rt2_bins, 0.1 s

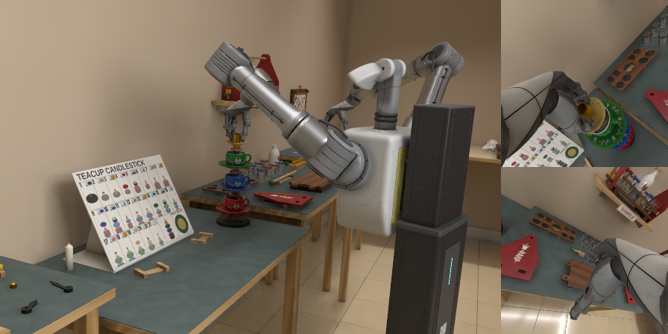R 503 -487 330, 0 0 -100, 100 0 0, 104, tips 9 -10 133, 25 112 135, 7 113 135, -11 113 131. L 644 -35 330, -1 -2 -100, -100 2 1, 33, tips 15 -26 134, 25 -75 135, 7 -75 135, -11 -43 71. Base. Camera -585 1363 570, 63 -76 -19, -76 -65 5

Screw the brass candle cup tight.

0 128 128 128 128 128 128 0 128 128 128 128 128 128 128 128 128 128 128 128 128 128 128 130 127 168 173 128 128 128 128 128 128 128 128 128 128 128 128 128 128 128
